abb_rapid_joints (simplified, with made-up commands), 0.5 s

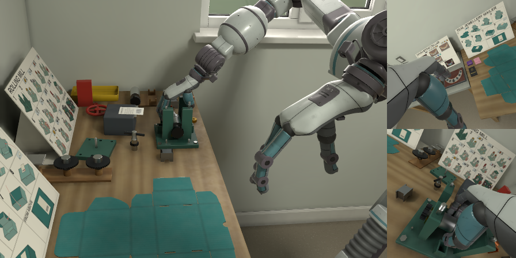R joints 57 109 -62 120 58 -26 55, 506 -603 66, 2 7 -100, 97 -23 1, 49, tips 21 23 153, 34 93 155, 9 93 154. L joints 7 128 36 134 89 -58 72, 564 209 372, 0 0 -100, -100 0 0, 119, tips 21 13 152, 30 -130 154, 6 -130 154. Torso joints 462. Base. Camera 952 702 758, -33 -82 -47, -94 34 5
T_ROB_R: MoveAbsJ [56.7,109.0,-61.8,119.6,58.3,-25.9,55.0], v10, fine, tool0;
T_ROB_R: g_MoveTo 49.4;
T_ROB_R: Set_thumb [20.8,23.2,152.9];
T_ROB_R: Set_index [34.0,93.2,154.6];
T_ROB_R: Set_middle [8.8,92.9,154.4];
T_ROB_L: MoveAbsJ [7.4,128.2,35.5,134.1,88.7,-57.6,72.4], v10, fine, tool0;
T_ROB_L: g_MoveTo 119.0;
T_ROB_L: Set_thumb [21.4,13.5,151.9];
T_ROB_L: Set_index [30.0,-129.6,153.6];
T_ROB_L: Set_middle [5.8,-130.1,154.5];
Set_torso [462.5];
Set_base [0.0,0.0,0.0];

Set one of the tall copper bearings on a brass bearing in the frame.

T_ROB_R: MoveAbsJ [56.9,112.6,-57.7,121.0,67.5,-27.6,48.8], v100, fine, tool0;
T_ROB_R: Set_thumb [21.0,22.8,152.9];
T_ROB_R: Set_index [34.0,93.0,154.6];
T_ROB_R: Set_middle [8.8,93.6,154.4];
T_ROB_L: MoveAbsJ [7.5,128.1,35.5,134.1,88.7,-57.7,72.3], v10, fine, tool0;
Set_base [0.0,-0.1,0.0];
